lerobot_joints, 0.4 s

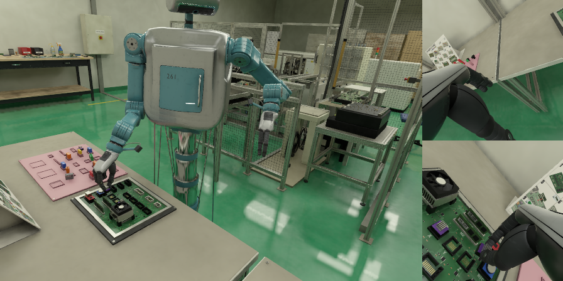R joints 4 2 -17 92 -22 -64 42, 445 -188 57, 3 -1 -100, 94 -35 3, 1, tips 15 35 124, 16 56 125, 7 45 63. L joints -44 37 33 144 41 -67 14, 256 376 229, 0 0 -100, -100 0 0, 96, tips 15 12 123, 21 -106 124, 4 -106 125. Torso joints 505. Base. Camera 1206 347 622, -91 -16 -38, -20 98 6
{"right_j1.pos": 3.8, "right_j2.pos": 2.2, "right_j3.pos": -16.8, "right_j4.pos": 92.4, "right_j5.pos": -22.2, "right_j6.pos": -64.1, "right_j7.pos": 42.2, "right_grip.pos": 1, "right_thumb_x.pos": 15.1, "right_thumb_y.pos": 34.5, "right_thumb_z.pos": 124.0, "right_index_x.pos": 16.0, "right_index_y.pos": 56.2, "right_index_z.pos": 125.5, "right_middle_x.pos": 6.6, "right_middle_y.pos": 44.6, "right_middle_z.pos": 62.6, "left_j1.pos": -44.4, "left_j2.pos": 37.1, "left_j3.pos": 33.0, "left_j4.pos": 143.6, "left_j5.pos": 41.0, "left_j6.pos": -67.2, "left_j7.pos": 14.2, "left_grip.pos": 100, "left_thumb_x.pos": 15.1, "left_thumb_y.pos": 12.0, "left_thumb_z.pos": 123.1, "left_index_x.pos": 21.2, "left_index_y.pos": -105.6, "left_index_z.pos": 124.2, "left_middle_x.pos": 4.1, "left_middle_y.pos": -106.2, "left_middle_z.pos": 125.3, "t1.pos": 505.0, "forward.pos": 0.0, "left.pos": 0.0, "turn_left.pos": 0.0}

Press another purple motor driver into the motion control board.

{"right_j1.pos": 10.9, "right_j2.pos": -1.0, "right_j3.pos": -27.1, "right_j4.pos": 80.4, "right_j5.pos": -31.0, "right_j6.pos": -70.6, "right_j7.pos": 64.5, "right_grip.pos": 0, "right_thumb_x.pos": 16.4, "right_thumb_y.pos": 47.6, "right_thumb_z.pos": 119.8, "right_index_x.pos": 18.1, "right_index_y.pos": 43.0, "right_index_z.pos": 120.6, "right_middle_x.pos": 6.5, "right_middle_y.pos": 44.6, "right_middle_z.pos": 62.4, "left_j1.pos": -44.5, "left_j2.pos": 37.1, "left_j3.pos": 33.1, "left_j4.pos": 143.7, "left_j5.pos": 41.1, "left_j6.pos": -67.2, "left_j7.pos": 14.3, "left_grip.pos": 100, "left_thumb_x.pos": 15.1, "left_thumb_y.pos": 12.0, "left_thumb_z.pos": 123.1, "left_index_x.pos": 21.2, "left_index_y.pos": -105.6, "left_index_z.pos": 124.2, "left_middle_x.pos": 4.1, "left_middle_y.pos": -106.2, "left_middle_z.pos": 125.3, "t1.pos": 504.5, "forward.pos": 0.1, "left.pos": 0.1, "turn_left.pos": 0.0}
